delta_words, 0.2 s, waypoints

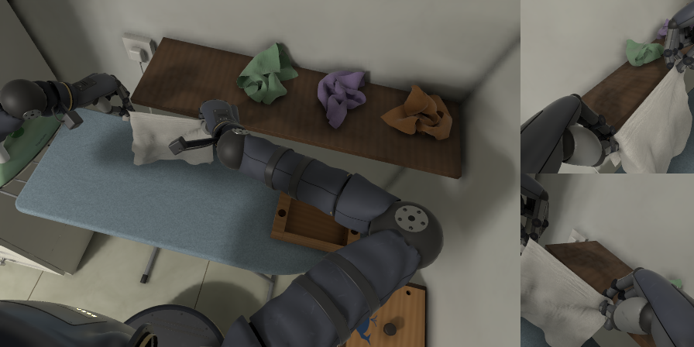R -81 686 480, -23 94 27, -15 -30 94, 0, tips 20 56 121, 23 63 126, 5 36 118, -10 43 56, -22 42 51. L -272 684 525, 32 94 14, -54 30 -79, 0, tips 17 -40 125, 24 -49 125, 6 -42 123, -10 -43 56, -22 -42 51. Base. Camera 1833, 6 88 47, 100 -7 0

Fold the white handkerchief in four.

R down 1t501529479i497476490m499495496r500500500l501499500 L down 1 tipaway 0t505456473i492522488m497515489r500500500l501501501 B500500500
